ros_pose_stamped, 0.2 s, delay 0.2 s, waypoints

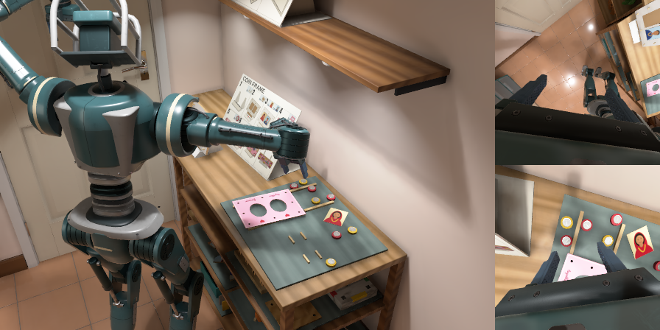R 366 -491 899, 21 -24 -95, -35 -92 15, 72. L 338 336 1323, 0 0 -100, 0 -100 0, 110. Base. Camera -1037 -768 1879, 79 26 -55, 30 -95 -1
right_pose: {position: {x: 0.3658, y: -0.4908, z: 0.8993}, orientation: {x: 0.973, y: -0.166, z: 0.128, w: 0.101}}
right_gripper: {position: 0.0724}
left_pose: {position: {x: 0.3378, y: 0.3357, z: 1.3232}, orientation: {x: 1.000, y: 0.000, z: 0.000, w: 0.000}}
left_gripper: {position: 0.1100}
base: {forward: 0.0000, left: 0.0000, turn_left: 0.000}

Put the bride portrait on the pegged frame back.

right_pose: {position: {x: 0.3288, y: -0.5871, z: 0.8777}, orientation: {x: 0.990, y: -0.120, z: 0.055, w: 0.048}}
left_pose: {position: {x: 0.3379, y: 0.3359, z: 1.3231}, orientation: {x: 1.000, y: 0.000, z: 0.000, w: 0.000}}
base: {forward: -0.0001, left: 0.0000, turn_left: 0.000}
